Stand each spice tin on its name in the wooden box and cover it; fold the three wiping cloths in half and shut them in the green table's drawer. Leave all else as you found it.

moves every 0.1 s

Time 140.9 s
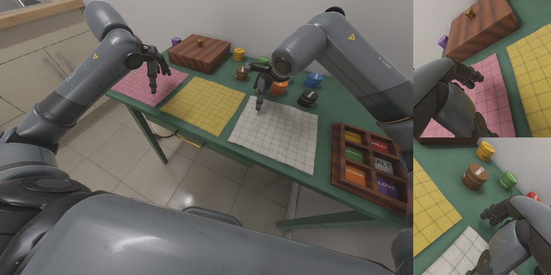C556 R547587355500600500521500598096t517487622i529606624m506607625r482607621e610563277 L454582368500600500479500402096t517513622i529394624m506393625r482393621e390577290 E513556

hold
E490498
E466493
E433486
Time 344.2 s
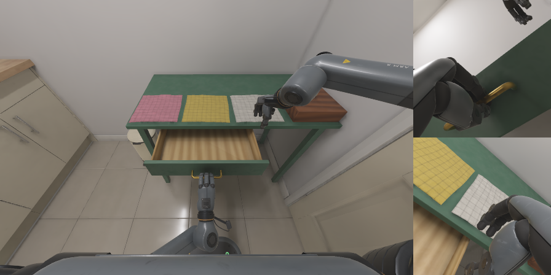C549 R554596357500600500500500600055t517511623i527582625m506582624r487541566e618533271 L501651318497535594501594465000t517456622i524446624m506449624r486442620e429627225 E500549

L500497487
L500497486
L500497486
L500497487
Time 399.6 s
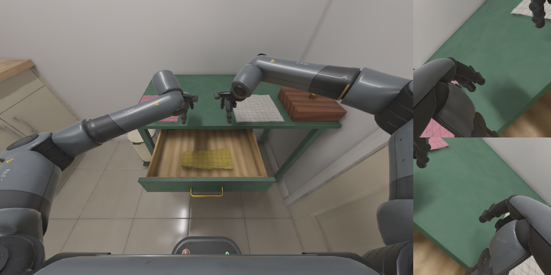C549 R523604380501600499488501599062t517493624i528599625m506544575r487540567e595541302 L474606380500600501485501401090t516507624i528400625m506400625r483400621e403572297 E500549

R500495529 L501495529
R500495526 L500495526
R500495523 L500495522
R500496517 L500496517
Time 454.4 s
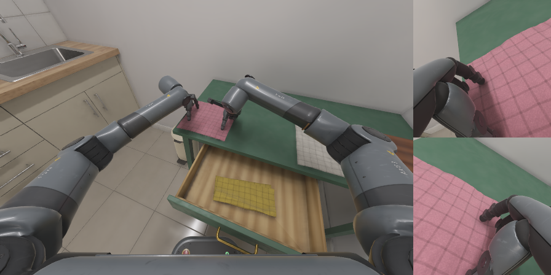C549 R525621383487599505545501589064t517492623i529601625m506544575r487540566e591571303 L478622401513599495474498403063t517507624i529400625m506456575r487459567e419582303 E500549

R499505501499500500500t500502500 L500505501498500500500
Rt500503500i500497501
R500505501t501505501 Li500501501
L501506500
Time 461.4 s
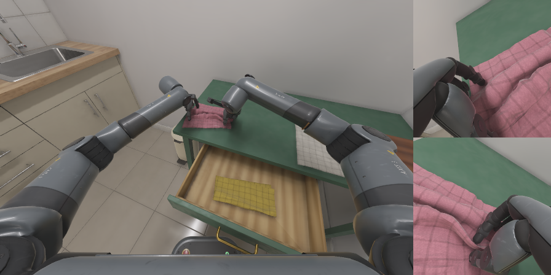C549 R525620383487599505545502589005t518529623i524556624m506544565r487542558e591570303 L478622401513599495474499403060t517506623i528402625m506456575r487459566e420582303 E500549

Rm500500504r500499503
Ri500501501m500500504r500499503
Rt499502500m500500503r500499503 L499506501
Rm500500503r500500503
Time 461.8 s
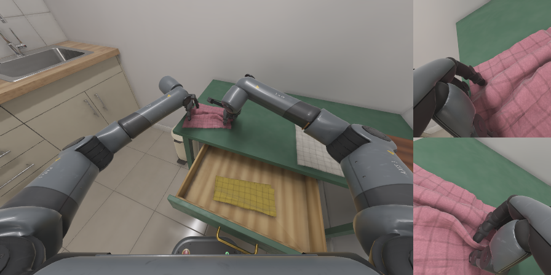C549 R525620383487599505545502589005t518529624i524557625m506544570r487540562e591570303 L478622401513599495474499403060t517505623i528402625m506456575r487459566e420582303 E500549

hold
Rm500500502r500500502 L500506501t500496501
hold
Li500502500
R502505502m500500501
hold
Rr500500501
hold
Lt500496501
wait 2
R501504500t499499500i500504501 Lt500501500i500497500
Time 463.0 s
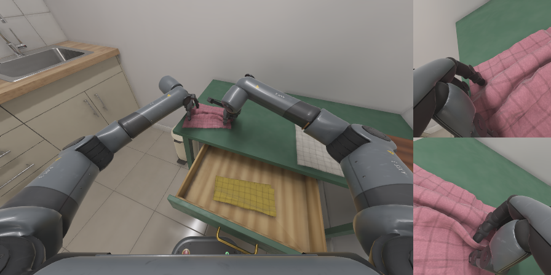C549 R525620383487599505545502589006t517528624i524557625m506544573r487540565e591570303 L478622401513599495474498403060t517505624i528402625m506456575r487459566e420582303 E500549

R501504499t499483502i502522504m500500501 Lt500505499i501493499
R500504499t499465500i504541501m500500502r500500501 L499505500t500506498i501492498
R500505498t500462499i504544499 Lt500507497i501491497
R501506499t500467494i504546493 Lt500507497i501493497
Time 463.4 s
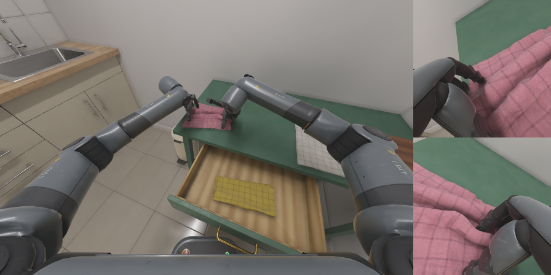C549 R524620382487599505544501590047t517501625i527583628m506544575r487540566e591570303 L478622401513599495474498403067t517510622i529396624m506456575r487459566e419582303 E500549

R501506499t500485496i503535489 L500505502
R500503499t500495498i503524490 Li500497499
R499501498 L500505500t500501500i500499500
R498500498i499494503 Lt500499501i500502501
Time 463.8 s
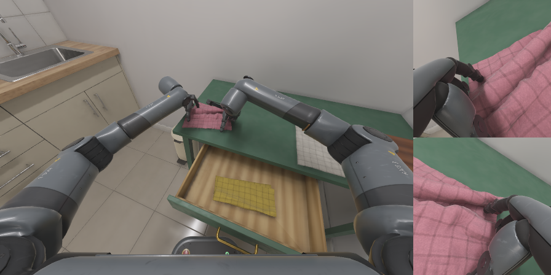C549 R524621381487599505545501589078t517487622i531619617m506544575r487540566e591571302 L478623401513599495474499403072t517514620i529395623m506456575r487459566e419582303 E500549

R498501497i499487506 Li500504501
R498501497i499487506 Li500505502
R499501498 Lt500498501i499506502
R499500498i500496502 Li499508503
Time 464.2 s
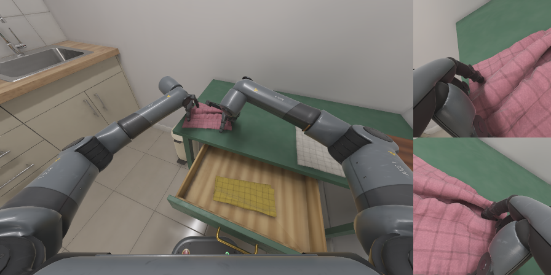C549 R523621379487599505545501589072t517487621i529608623m506544575r487540566e591571302 L478622401513599496474499403071t517514621i529397624m506456575r487459566e419582303 E500549

R499501497 Lt500497501i499509502
R499501498i500497501 Li499509502
Ri500497501 Lt500496501i499509502
Ri500496501
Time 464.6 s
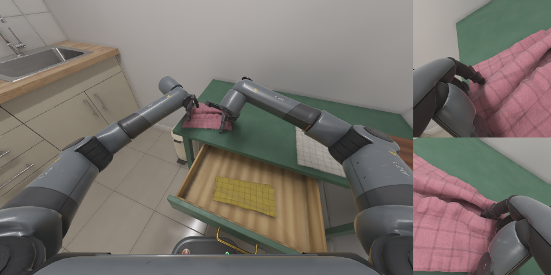C549 R523621379487599505545501589072t517487621i529606623m506544575r487540566e592571302 L478622401513599496474499403069t517513622i529399625m506456575r487459566e419582303 E500549

L499505498i499509502
Lt500497501i499510502
Lt500497501
Li499510502
Ri500497501 Lt501497500
Lt501497500i499510502
R499502498i500496501
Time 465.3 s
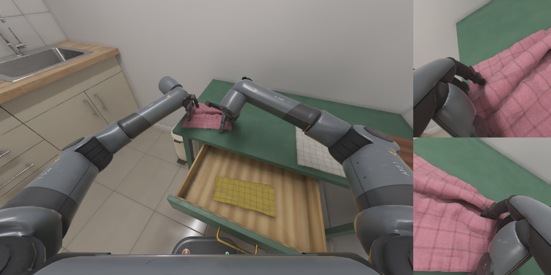C549 R523621378487599505545501589071t517487621i529606623m506544575r487540566e592571302 L478622401513599496474499403065t517510622i528401625m506456575r487459566e419582302 E500549

R498503497i499495501 Lt500498500
R498503497i499493502
R498503497i499492502
R498503496i499490503 L499506498
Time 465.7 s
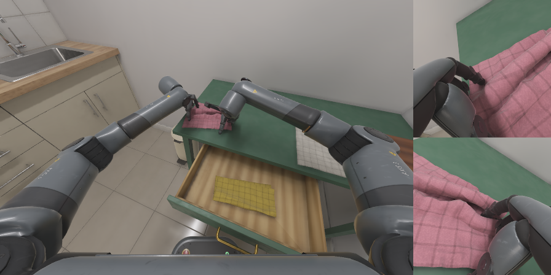C549 R522621377487599506545501589071t517487621i529605623m506544575r487540566e592571302 L478622401513599496474499403064t518509622i528401625m506456575r487459566e419582302 E500549

R498504496i499489503 Lt500499500
R498504496i499488503
R498504496i499487503
R498505496i498486503 Lt500499501
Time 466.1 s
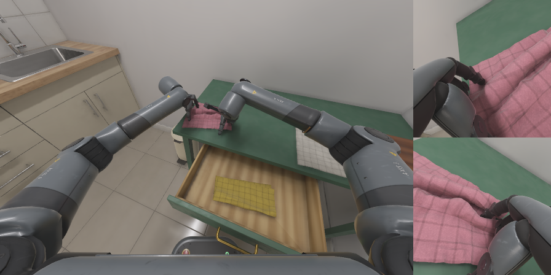C549 R522621376487599506545500589070t517487621i529603624m506544575r487540566e592571302 L478622401513599496474499403064t518509622i528401625m506456575r487459566e419582302 E500549

R498505496
R498505495 L499505498
R498505495
R498505495 L499506498t500500499
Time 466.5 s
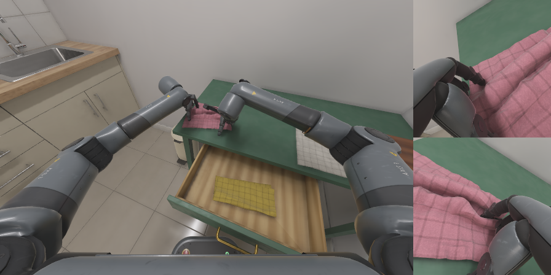C549 R521621375487599507545500589069t517487621i529602624m506544575r487540566e592571302 L478622401513599496474499403062t518507623i528402626m506456575r487459566e419582302 E500549

R498505495
hold
Lt500499500
Lt500499501
hold
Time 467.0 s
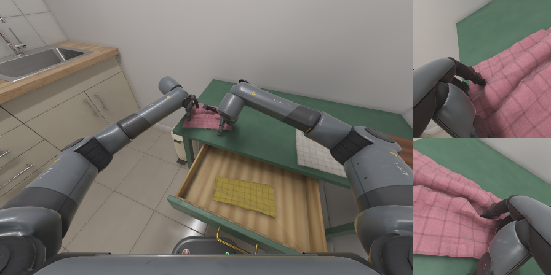C549 R521621374487599507545500589069t517487621i529602624m506544575r487540566e592571302 L478622401513599496474500403062t518508622i528402625m506456575r487459566e419582302 E500549

hold
Lt500501500
hold
Lt500501499
hold
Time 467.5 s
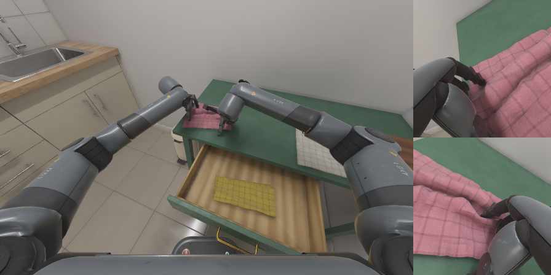C549 R521621374487599507545500589069t517487621i529602624m506544575r487540566e592571302 L478622401513599496474499403062t518508622i528402626m506456575r487459566e419582302 E500549

hold
hold
Lt500499501
hold
hold
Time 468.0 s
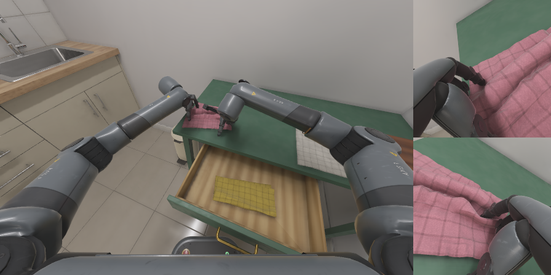C549 R521621374487599507545500589069t517487621i529602624m506544575r487540566e592571302 L478622401513599496474499403062t518507623i528402626m506456575r487459566e419582302 E500549

Lt500501500
hold
Lt500501499
hold
hold
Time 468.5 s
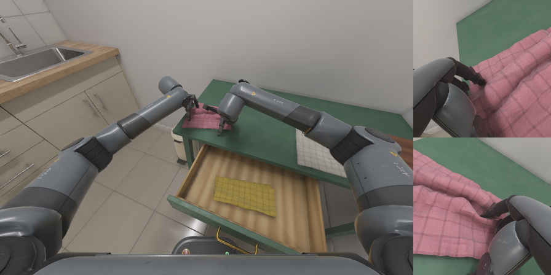C549 R521621374487599507545500589069t517487621i529602624m506544575r487540566e592571302 L478622401513599496474499403062t518508622i528402626m506456575r487459566e419582302 E500549

hold
Lt500499501
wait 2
Lt500501500
Lt500501499
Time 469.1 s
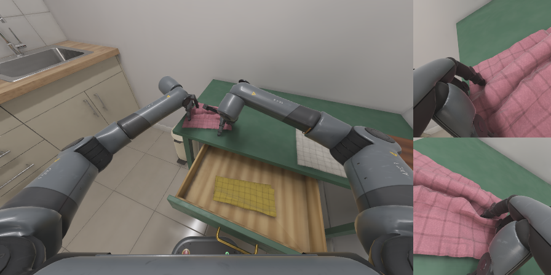C549 R521621374487599507545500589069t517487621i529602624m506544575r487540566e592571302 L478622401513599496474499403061t518507623i528402626m506456575r487459566e419582302 E500549

hold
hold
hold
hold
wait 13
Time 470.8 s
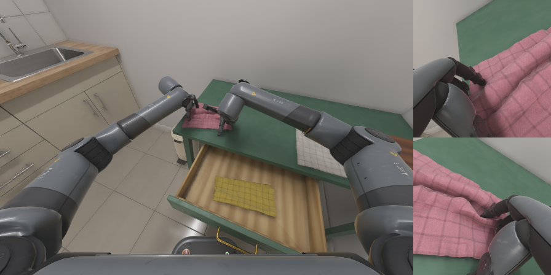C549 R521621374487599507545500589069t517487621i529602624m506544575r487540566e592571302 L478622401513599496474500403062t518508622i528402626m506456575r487459566e419582302 E500549

R499502498499500500500 L499505498499500500500
R499500498500500500500
R500496498501500499500 L499504498500500500500
R500492499503501498500 L499504498502500500500
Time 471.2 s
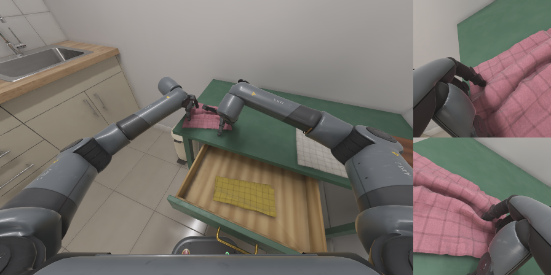C549 R521620373489599509545497589064t517487621i528591627m506544575r487540566e593570301 L478622400514599498474501403060t517508622i528405626m506456575r487459566e418583302 E500549

R500488500505501497500i500501500 L498503498503499500500
R501487502505501497500i501511498 L498502498503499499500i500503500
R503489506505501497500i501514497 L499502498504500499500t500501500i500493499
R504492509505501498500 L499502499505500499500i501487497
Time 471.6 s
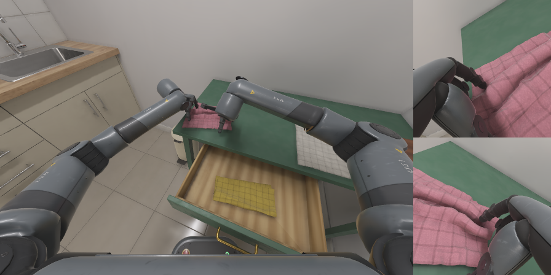C549 R522615375493598517546488588069t517487621i529602625m506544575r487540566e593568302 L478621400515599503475507403060t518507622i528406626m506456575r487459566e416584300 E500549

R505495512504500498500 L499502499504499499500i501487497
R507497514504500498500 L499502498504499498500i501492498
R508498515504501498500i500501500 L500502498505499498500
R507498515504501498500 L499502498505499499500
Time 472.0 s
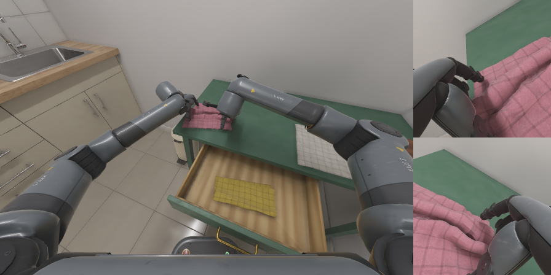C549 R525613382496597523547482587071t517487621i529606624m506544575r487540566e593567302 L478620400517598509477513404065t517507622i529395624m506456575r487459566e414586298 E500549

R506500515504500498500 L498502499505499499500
R506503512503500498500 L499502499505500498500
R504507509 L499503499504500498500
R502509507 L499503499504499499500
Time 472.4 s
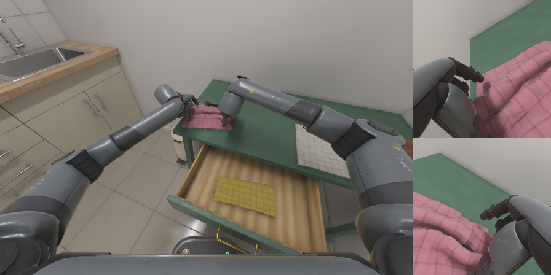C549 R527615387498597526546478586071t517487621i529605624m506544575r487540566e592567303 L477619400518597515477519405065t518508622i529395624m506456575r487459566e412588296 E500549

R501509504 L499503499
R501507502 L499504499502499499500
R501504501
L500504500501500500500
